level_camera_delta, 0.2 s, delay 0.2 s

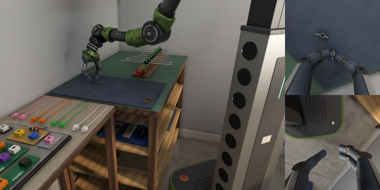R 599 705 1056, -4 99 11, -37 -12 92, 30, tips 0 -24 146, 12 23 147, -12 23 147. L -276 415 1128, 0 100 0, -81 0 -59, 13, tips 0 16 146, 12 -15 147, -12 -15 147. Base. Camera 1260, 0 42 91, 100 0 0

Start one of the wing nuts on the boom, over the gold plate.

R500500500500500500499t500500501 L500512500500500500501t500500500i500500500m500500500 B500500500
